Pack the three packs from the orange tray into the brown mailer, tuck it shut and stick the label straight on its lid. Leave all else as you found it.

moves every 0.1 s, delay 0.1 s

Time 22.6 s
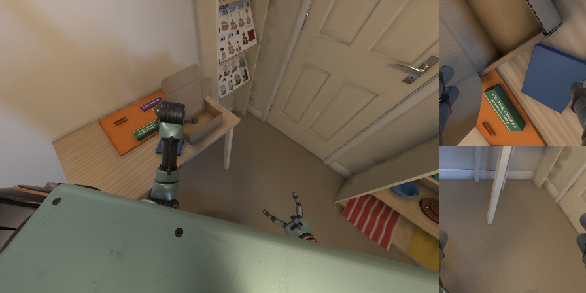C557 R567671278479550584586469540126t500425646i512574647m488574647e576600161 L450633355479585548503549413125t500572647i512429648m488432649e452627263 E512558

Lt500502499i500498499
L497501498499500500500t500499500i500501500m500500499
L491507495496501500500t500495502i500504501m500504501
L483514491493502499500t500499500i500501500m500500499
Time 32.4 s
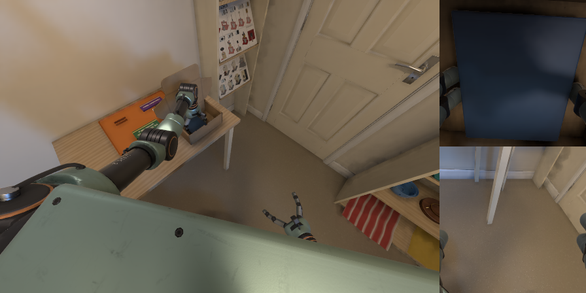C557 R567671277479550584586469540126t500425646i512574647m488574647e576600161 L464666386501600500428500430105t500564645i512442647m488442646e451598308 E512558

L500471498t500506500i500491500m500490500
L499464499t500504500m500492500
L499461499t500501500i500494500
L499461499
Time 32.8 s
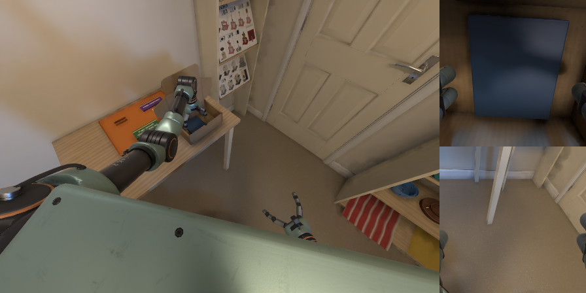C557 R567671278479550584586469540126t500425646i512574647m488574647e576600161 L464653386500600500429501430119t500570645i512434647m488433646e451598308 E512558

L500471499
L500481500
L500491499
hold
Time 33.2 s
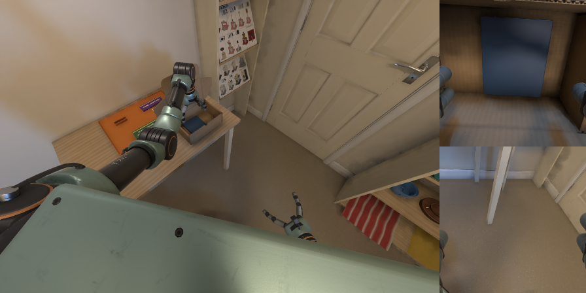C557 R567671277479550584586469540126t500425646i512574647m488574647e576600161 L464642387500600500429500430120t500569645i512432647m488432646e451597309 E512558

hold
L496497496501497498500t500494500i500504500m500505500
L491494492502493496500t500487500i500512500m500513500
L483491484503489494500i500512500m500513500
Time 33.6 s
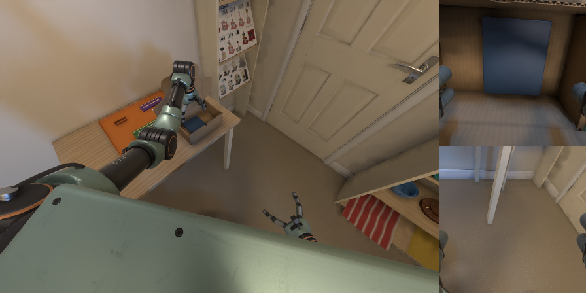C557 R567671277479550584586469540126t500425646i512574647m488574647e576600161 L463641385502600501431502428114t500565645i512435647m488435646e448600307 E512558

L477489477504485492500t500492500i500511500m500512500
L471492469504483491500t500495500i500512500m500512500
L466496463503483491500t500496500i500510500m500506500
L466501460500485493500t500495500i500505500m500506500
